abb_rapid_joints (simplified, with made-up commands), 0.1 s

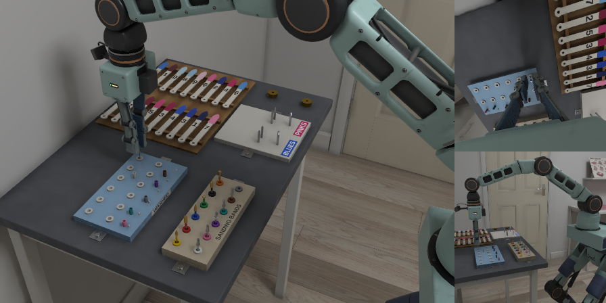R joints 12 51 -4 59 3 70 -6, 653 -158 61, 0 0 -100, -16 -99 0, 14. Torso joints 236. Base. Camera 272 603 686, 19 -77 -61, -96 -26 2
MoveAbsJ [12.5,51.3,-3.6,59.0,2.9,69.6,-6.3], v10, fine, tool0;
g_MoveTo 14.0;
Set_torso [236.3];
Set_base [0.0,0.0,0.0];

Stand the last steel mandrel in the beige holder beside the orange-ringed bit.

g_MoveTo 0.0;
